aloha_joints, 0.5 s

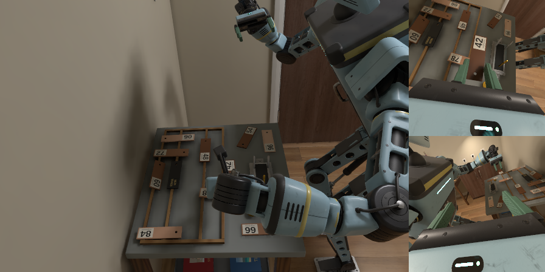R joints 54 41 9 121 -49 88 -26, 370 -215 271, -14 98 -15, 98 11 -19, 110. L joints 65 67 -23 89 -60 90 -74, 483 382 112, 3 -77 -64, -100 -3 0, 35. Torso joints 358. Base. Camera 467 990 754, 9 -78 -62, -100 -5 -9
[1.135, 1.177, -0.406, 1.551, -1.046, 1.579, -1.297, 0.32, 0.951, 0.708, 0.160, 2.118, -0.860, 1.541, -0.457, 1.00, 0.358, 0.000, 0.000, 0.000]

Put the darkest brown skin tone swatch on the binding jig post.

[1.118, 1.189, -0.401, 1.575, -1.031, 1.587, -1.309, 0.00, 0.950, 0.708, 0.161, 2.119, -0.860, 1.541, -0.457, 1.00, 0.358, 0.000, 0.000, 0.000]
